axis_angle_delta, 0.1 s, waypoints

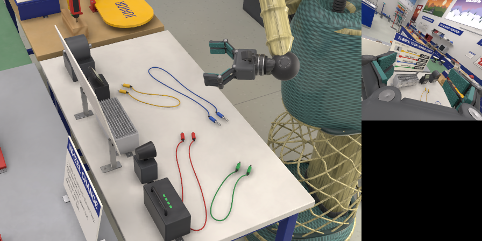R 585 214 406, 90 -42 -11, -37 -88 28, 112. Camera 966 1433 1313, -18 -72 -67, -97 23 2

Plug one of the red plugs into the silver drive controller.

position: 0.7 -1.4 -4.1; rotation: 0.09 0.82 0.56 11.6
